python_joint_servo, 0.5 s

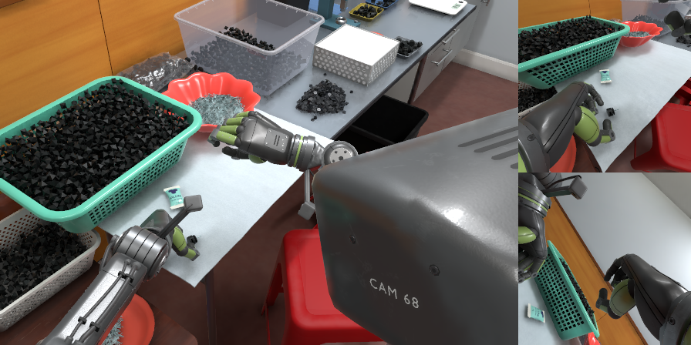R joints 1 32 21 109 95 -37 -79, 530 -348 176, 90 11 -42, 30 55 78, 6, tips 17 31 106, 18 62 108, 7 43 74, -10 40 66, -22 39 59. L joints 71 -3 -91 66 54 -37 73, 512 -235 22, -19 -51 -84, -94 33 1, 18, tips 17 -24 106, 17 -70 108, 6 -43 74, -10 -40 65, -21 -38 58. Torso joints 289. Camera 82 163 725, 42 -61 -67, -80 -59 4
right.servo_j([0.023, 0.560, 0.362, 1.907, 1.661, -0.644, -1.385])
right.gripper.move(0.006)
right.move_thumb(0.017, 0.031, 0.106)
right.move_index(0.018, 0.062, 0.108)
right.move_middle(0.007, 0.043, 0.074)
right.move_ring(-0.010, 0.040, 0.066)
right.move_little(-0.022, 0.039, 0.059)
left.servo_j([1.243, -0.061, -1.594, 1.145, 0.948, -0.644, 1.274])
left.gripper.move(0.018)
left.move_thumb(0.017, -0.024, 0.106)
left.move_index(0.017, -0.070, 0.108)
left.move_middle(0.006, -0.043, 0.074)
left.move_ring(-0.010, -0.040, 0.065)
left.move_little(-0.021, -0.038, 0.058)
torso.move(0.289)

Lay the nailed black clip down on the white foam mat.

right.gripper.move(0.007)
right.move_thumb(0.018, 0.031, 0.106)
right.move_index(0.018, 0.063, 0.107)
right.move_middle(0.007, 0.043, 0.073)
left.servo_j([1.327, 0.119, -1.560, 1.434, 0.954, -0.755, 1.357])
left.move_ring(-0.010, -0.040, 0.066)
left.move_little(-0.021, -0.039, 0.059)
